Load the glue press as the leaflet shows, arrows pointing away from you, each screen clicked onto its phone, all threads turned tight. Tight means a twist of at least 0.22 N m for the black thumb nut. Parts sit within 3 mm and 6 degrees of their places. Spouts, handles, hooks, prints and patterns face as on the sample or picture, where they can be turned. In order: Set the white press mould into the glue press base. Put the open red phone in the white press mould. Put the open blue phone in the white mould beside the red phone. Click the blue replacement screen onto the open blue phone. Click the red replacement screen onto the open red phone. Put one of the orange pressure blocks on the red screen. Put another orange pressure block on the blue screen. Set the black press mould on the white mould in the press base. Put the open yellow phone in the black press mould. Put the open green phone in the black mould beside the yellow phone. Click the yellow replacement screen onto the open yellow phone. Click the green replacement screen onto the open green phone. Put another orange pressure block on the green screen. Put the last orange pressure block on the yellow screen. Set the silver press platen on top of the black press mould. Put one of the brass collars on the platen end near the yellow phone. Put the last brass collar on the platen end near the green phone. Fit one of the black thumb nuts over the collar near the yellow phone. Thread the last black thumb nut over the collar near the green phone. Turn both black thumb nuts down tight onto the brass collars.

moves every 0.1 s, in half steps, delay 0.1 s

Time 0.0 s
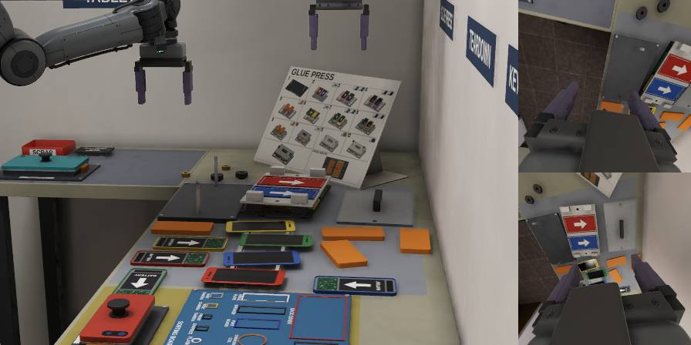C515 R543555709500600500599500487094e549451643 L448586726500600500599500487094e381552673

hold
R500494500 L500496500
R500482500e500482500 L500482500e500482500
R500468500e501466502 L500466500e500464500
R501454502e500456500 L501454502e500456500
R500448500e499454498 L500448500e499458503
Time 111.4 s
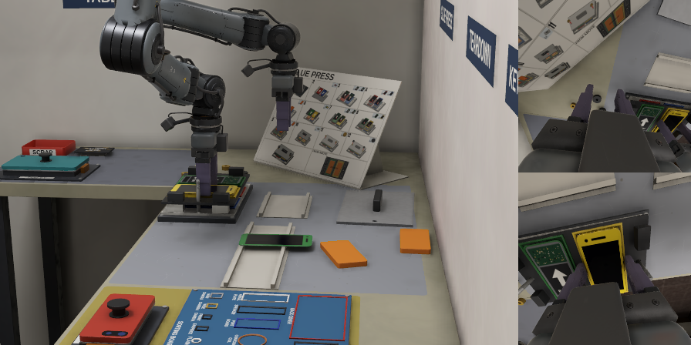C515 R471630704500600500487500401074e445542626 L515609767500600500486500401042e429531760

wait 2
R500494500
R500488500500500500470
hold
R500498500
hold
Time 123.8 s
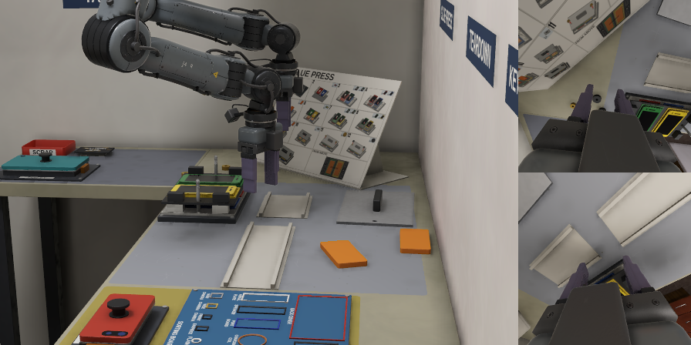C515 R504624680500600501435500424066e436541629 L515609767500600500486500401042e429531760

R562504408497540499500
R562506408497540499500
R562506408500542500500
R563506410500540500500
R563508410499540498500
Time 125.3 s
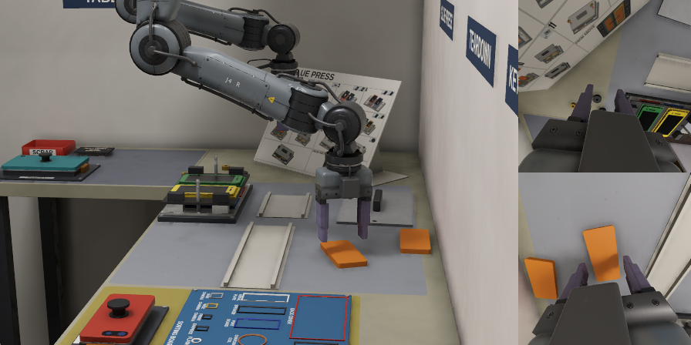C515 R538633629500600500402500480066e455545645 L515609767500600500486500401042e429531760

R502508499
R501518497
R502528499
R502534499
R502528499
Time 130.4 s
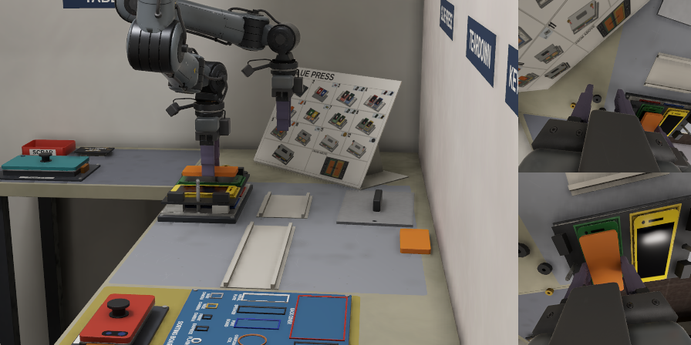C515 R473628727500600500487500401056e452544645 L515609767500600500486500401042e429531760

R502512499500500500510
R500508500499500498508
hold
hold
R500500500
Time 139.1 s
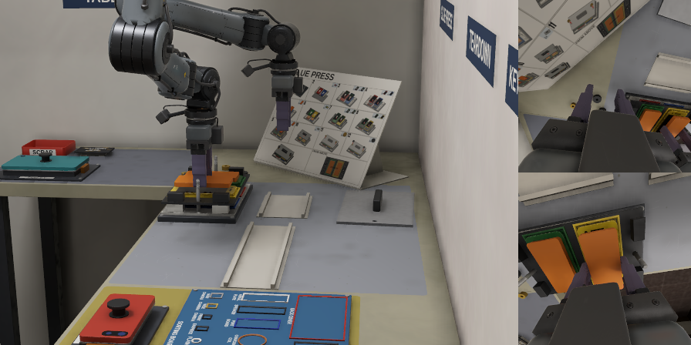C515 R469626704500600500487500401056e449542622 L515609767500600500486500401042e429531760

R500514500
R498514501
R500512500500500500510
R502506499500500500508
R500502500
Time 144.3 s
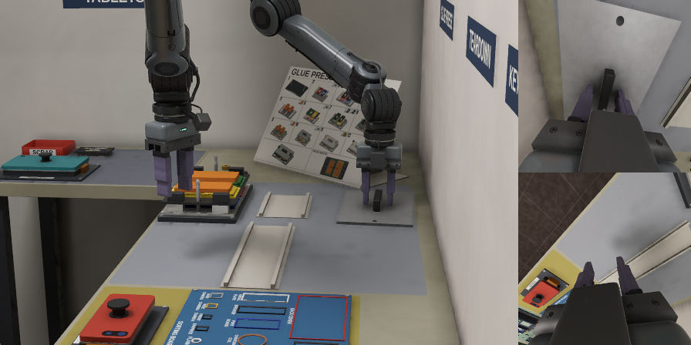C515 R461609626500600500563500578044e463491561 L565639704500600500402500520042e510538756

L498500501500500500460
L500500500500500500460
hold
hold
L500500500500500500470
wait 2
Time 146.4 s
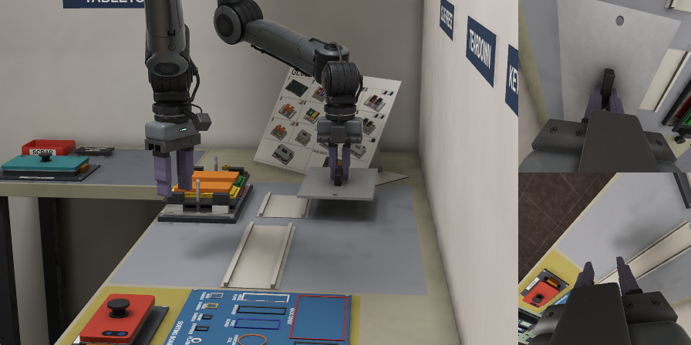C515 R461609626500600500563500578044e463491561 L539624707500600500402500518016e483544772

L411476511
L411476511500498500500
L410476509
L408478511501498502500
L408480511
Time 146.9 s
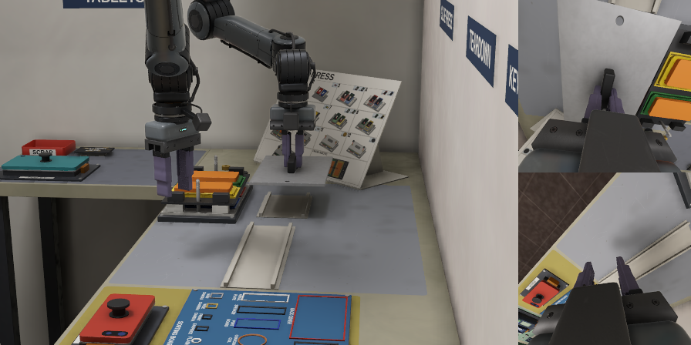C515 R461609626500600500563500578044e463491561 L511617711500600500401500515016e469542785

L408480511
L410480509500498500500
L408482511
L407484509
L410488509498500501500
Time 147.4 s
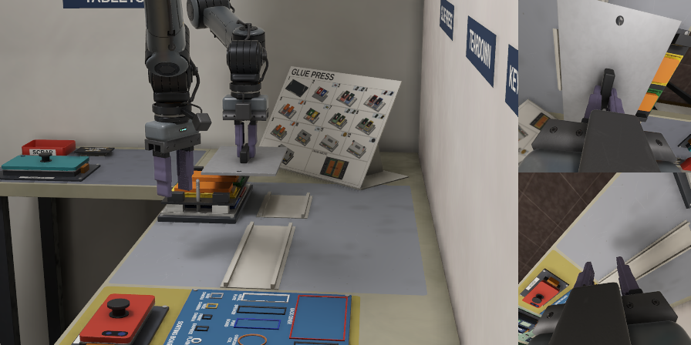C515 R461609626500600500563500578044e463491561 L488613713500600500401500514016e473536800

L422496509
L436502509500500500500
L462510504
L484514501
L497508499
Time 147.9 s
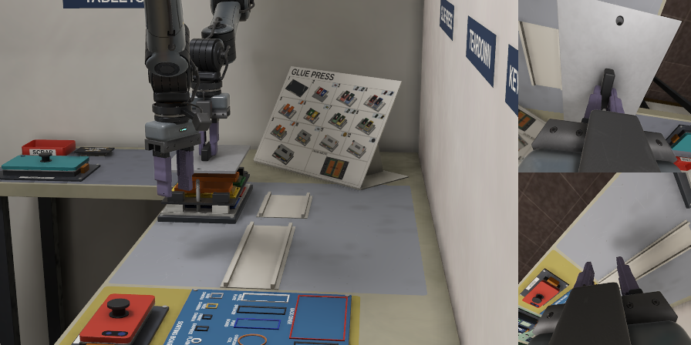C515 R461609626500600500563500578044e463491561 L471614716500600500401500513016e485535802

hold
hold
L500496500
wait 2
L500498500
L500502500
L500506500
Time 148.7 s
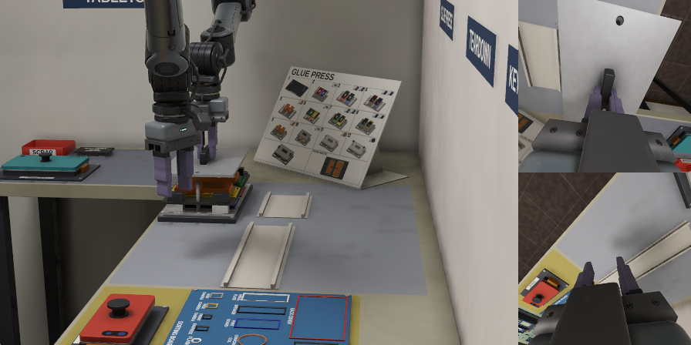C515 R461609626500600500563500578044e463491561 L471615716500600500401500514016e485535801

L500506500
L500504500
L500504500
L500506500
L500506500
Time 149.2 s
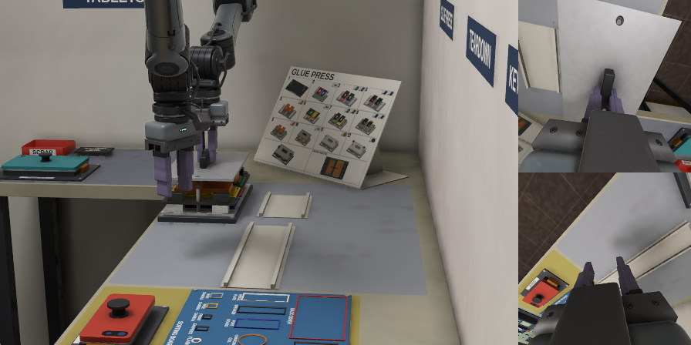C515 R461609626500600500563500578044e463491561 L471618716500600500401500513016e486535801

L500504500
hold
hold
hold
L500508500
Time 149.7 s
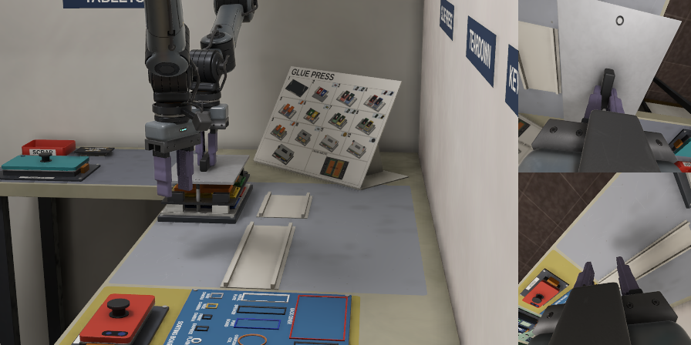C515 R461609626500600500563500578044e463491561 L471619716500600500401500514016e486535800

L500520500
L500522500
L500518500
L500508500
hold
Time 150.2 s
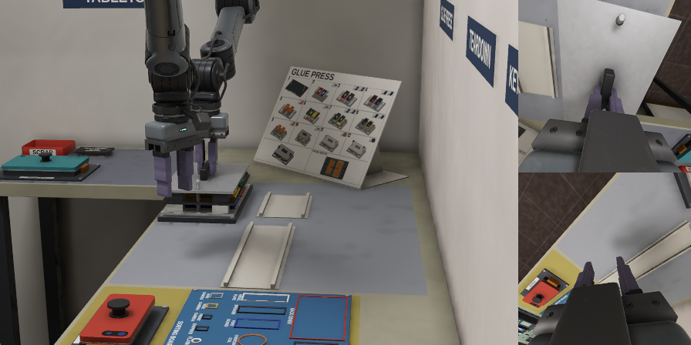C515 R461609626500600500563500578044e463491561 L471624716500600500401500514016e487536798

L500496500
hold
L500500500500500500514
hold
hold
hold
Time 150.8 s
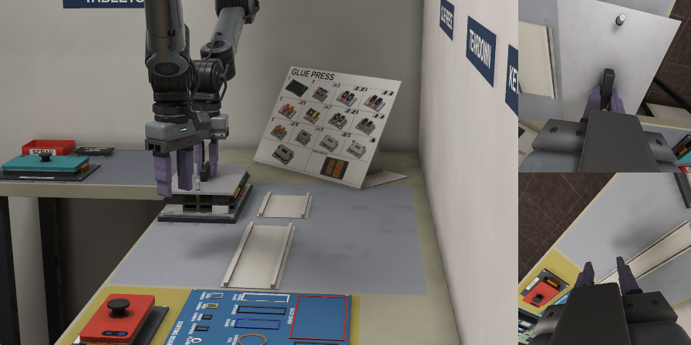C515 R461609626500600500563500578044e463491561 L471624716500600500401500514030e487536798

hold
hold
L501486502
L499470506
L494448516
L491432533
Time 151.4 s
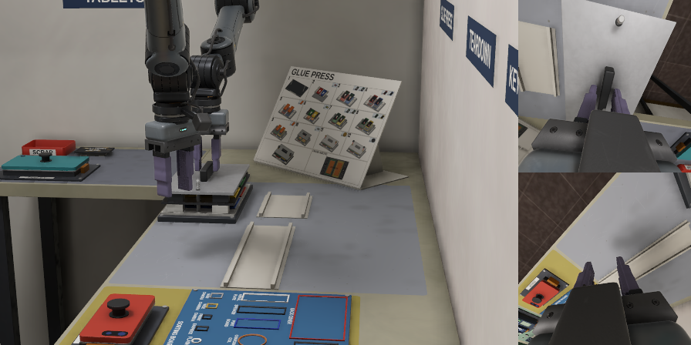C515 R461609626500600500563500578044e463491561 L471619717500600500401500514030e486535802

L482444560
L476466583500500500506
L474492594
L473514597
L472528595e571460513
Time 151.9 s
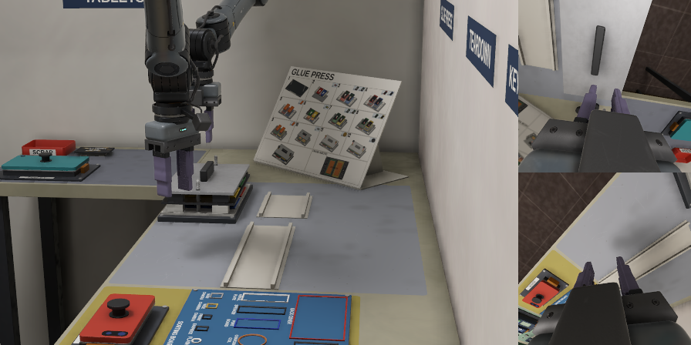C515 R461609626500600500563500578044e463491561 L465610736500600499401500513034e504522813

L469534598501500502500e523468523
L469538598e481474539
L471540594e451474549
L472542591e438472551
L474546587e436474545
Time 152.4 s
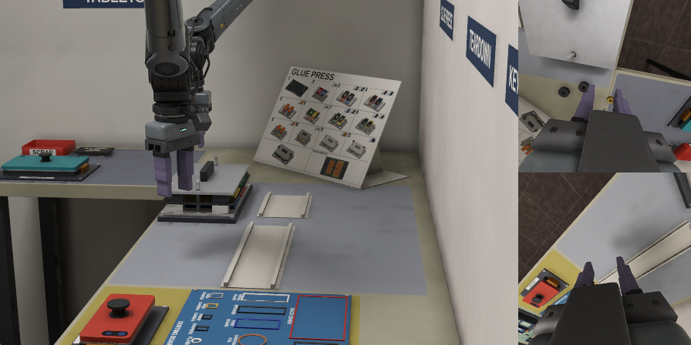C515 R461609626500600500563500578044e463491561 L458620762500600500401500513036e499514824

L479548574e445482532
L483546557e464494514
R502500499 L491538533
L498526511
L501512502
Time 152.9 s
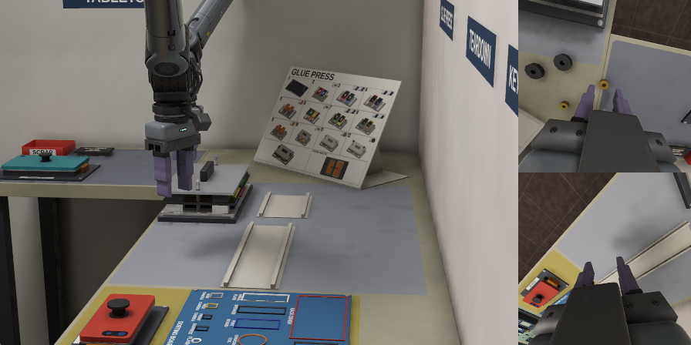C515 R461609626500600500563500578044e463491561 L454632778500600500401500513036e491513828

hold
hold
L499500498
L499502498
L498508501
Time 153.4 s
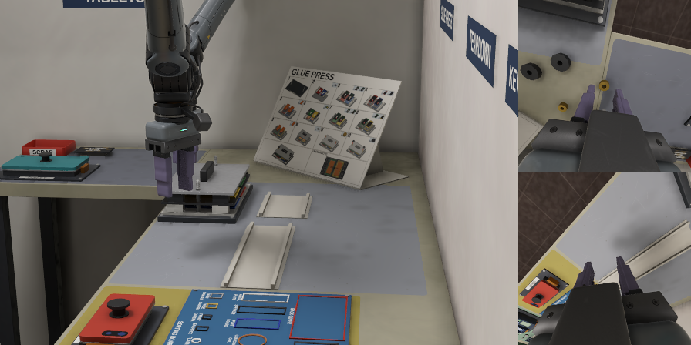C515 R461609626500600500563500578044e463491561 L453633778500600500401500513036e491513827

L501516502
L501528502
L501536502
L500530500
L500518500
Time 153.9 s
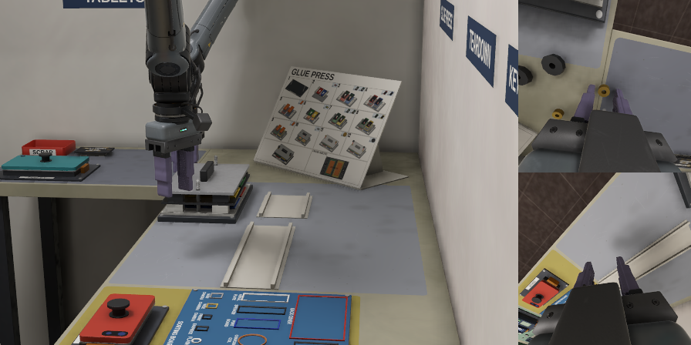C515 R461609626500600500563500578044e463491561 L454640778500600500401500513036e490517824

hold
hold
L500500500500500500464
hold
hold
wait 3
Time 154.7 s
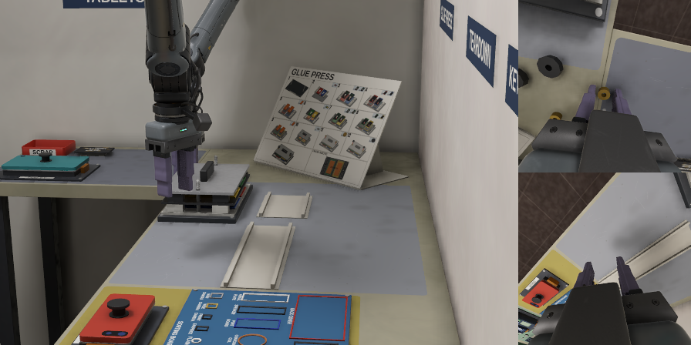C515 R461609626500600500563500578044e463491561 L454641778500600500401500513021e490517824

hold
hold
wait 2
L500486500
L501472494
L505456475
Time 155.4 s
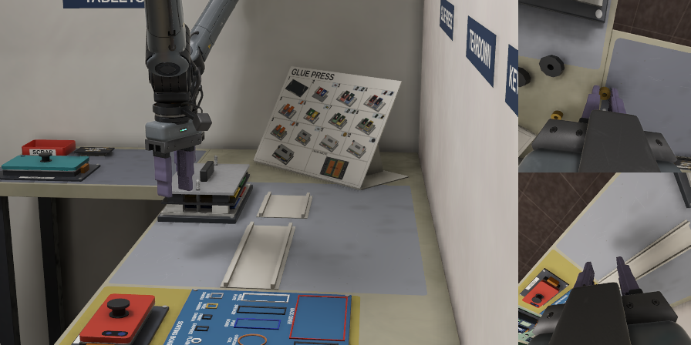C515 R461609626500600500563500578044e463491561 L454638778500600500401500513020e490516825

L508446451
L513448429e513506491
L513454415
L514458406
L513464407
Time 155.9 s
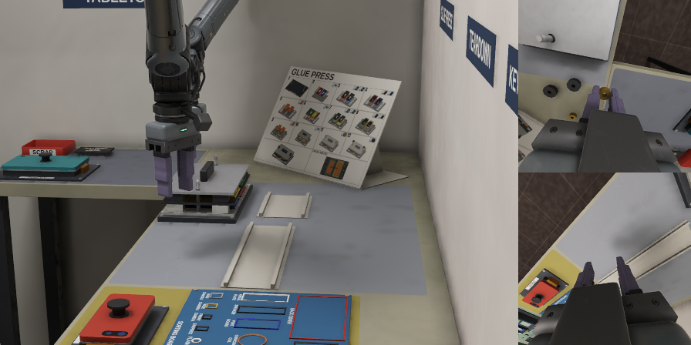C515 R461609626500600500563500578044e463491561 L456624758500600500401500513020e493518822

L516468408
L514470406
L515472403
L513474405
L513474405
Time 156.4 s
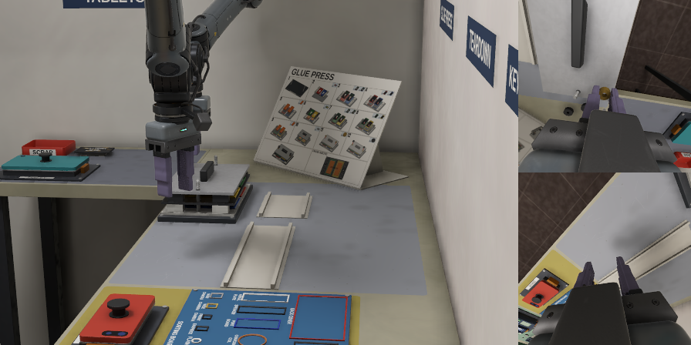C515 R461609626500600500563500578044e463491561 L460616732500600500401500513020e491529811

L515474403
L515476403
L516478405
L516480405
L515484403
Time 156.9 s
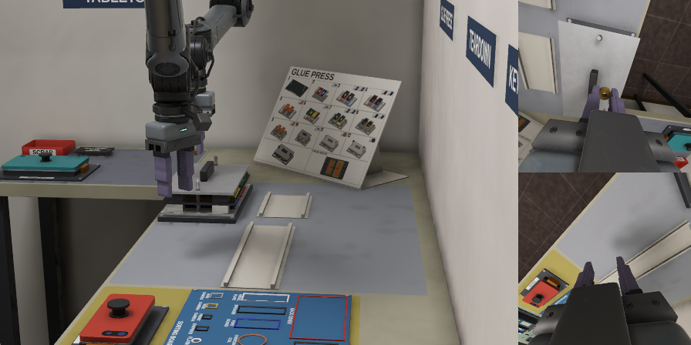C515 R461609626500600500563500578044e463491561 L465609705500600500401500513020e482539793

L512492410
L512498425
L508508454
L504516481
hold
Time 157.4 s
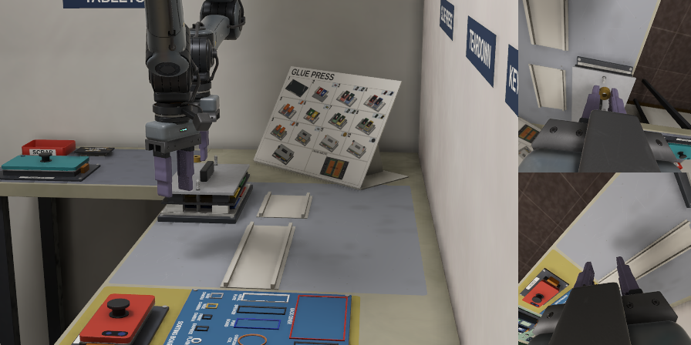C515 R461609626500600500563500578044e463491561 L467610689500600500401500513020e478544778

L500504500
hold
hold
hold
L500508500
L503518501
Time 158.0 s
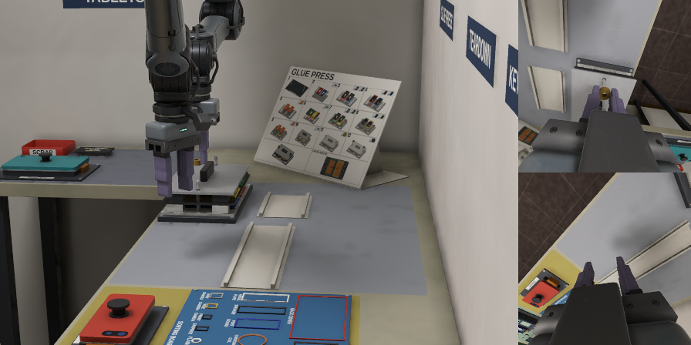C515 R461609626500600500563500578044e463491561 L467611689500600500401500513020e478544778

L503530501
L501536502
L500530500
L500520500
L500514500
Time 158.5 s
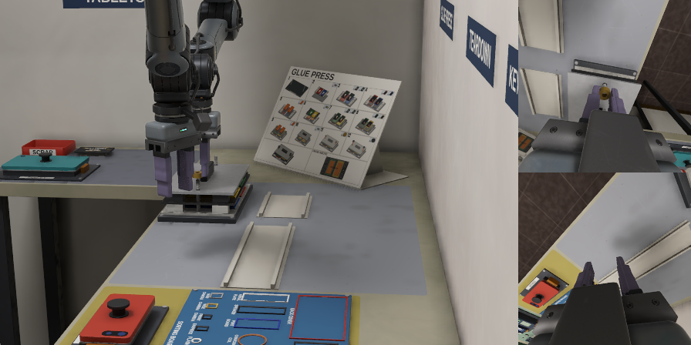C515 R461609626500600500563500578044e463491561 L467619689500600500401500513020e477544777

L498510501
hold
hold
hold
L500508500
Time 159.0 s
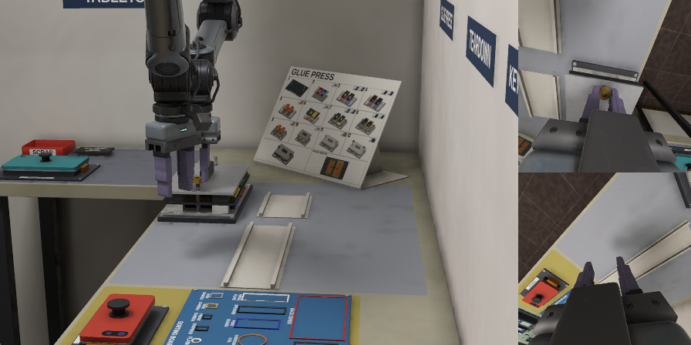C515 R461609626500600500563500578044e463491561 L467620689500600500401500513020e476544777

L500518500
L500520500
L500516500502500499510
L500510500
L502504499500500500500
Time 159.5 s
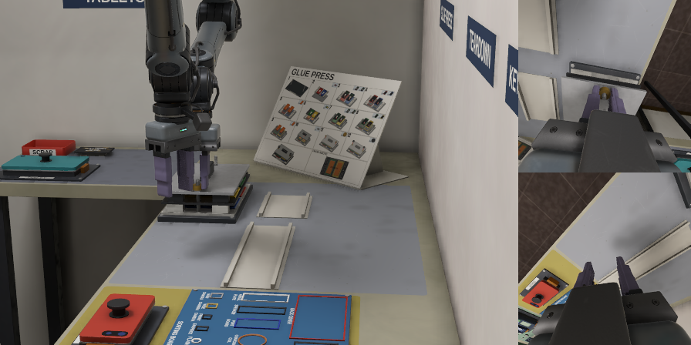C515 R461609626500600500563500578044e463491561 L467625689500600500401500513024e476544775

hold
hold
hold
L498484501
L501466504
L503446522
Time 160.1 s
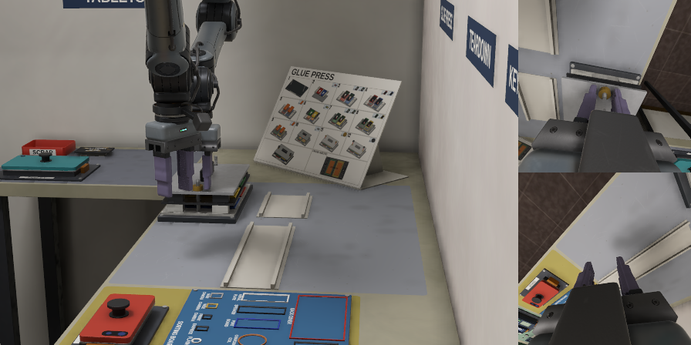C515 R461609626500600500563500578044e463491561 L467622689500600500401500513030e477544776

L504436543
L507454572
L512480593
L510500606
L510510606500500500506
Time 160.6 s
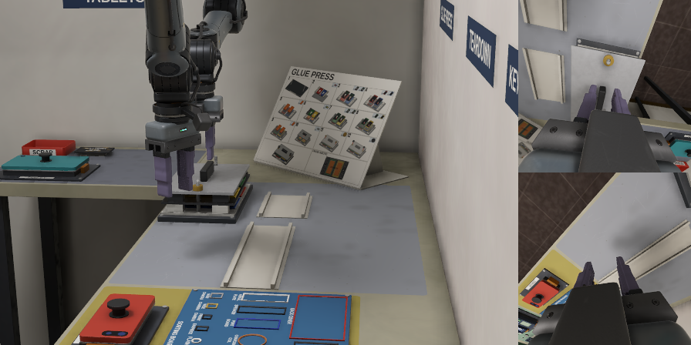C515 R461609626500600500563500578044e463491561 L469611707500600500401500513030e480537797

L509514604
L509514604
L510514606
L510514606
L509514604
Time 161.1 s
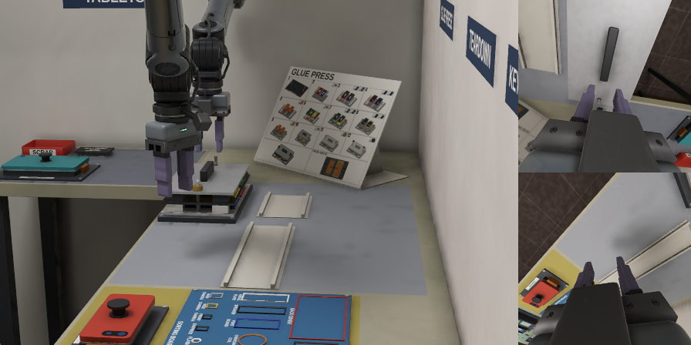C515 R461609626500600500563500578044e463491561 L472615736500600500401500513036e481522821

L511514603
L509516604
L510516606
L510518606
L511520603
